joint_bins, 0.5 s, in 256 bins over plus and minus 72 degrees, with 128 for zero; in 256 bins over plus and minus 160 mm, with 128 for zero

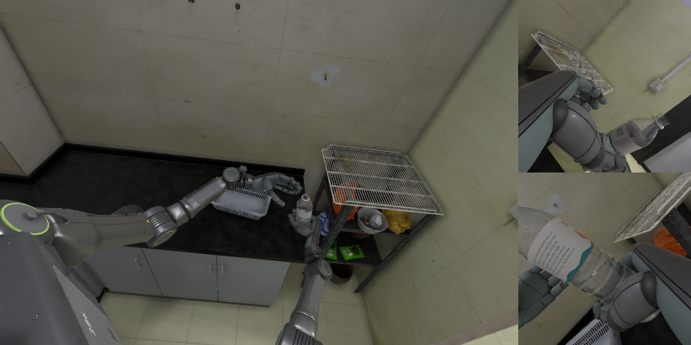R joints 45 -6 29 119 -37 -44, 805 111 245, 9 99 -9, 99 -8 15, 7, tips 17 37 146, 25 63 148, 5 61 147, -14 59 145, -33 106 130. L joints 33 17 65 96 -51 5, 789 147 345, 1 -99 -13, -100 0 -8, 88, tips 18 -2 148, 25 -108 149, 5 -108 149, -15 -109 145, -32 -110 129. Torso joints 887. Camera 199 -145 1038, 58 45 -68, 68 -72 10

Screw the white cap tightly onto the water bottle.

128 128 128 128 128 128 0 129 128 128 128 128 128 128 128 128 128 128 128 128 128 128 128 128 128 128 128 128 199 128 128 128 128 128 128 128 128 128 128 128 128 128 128 128 128
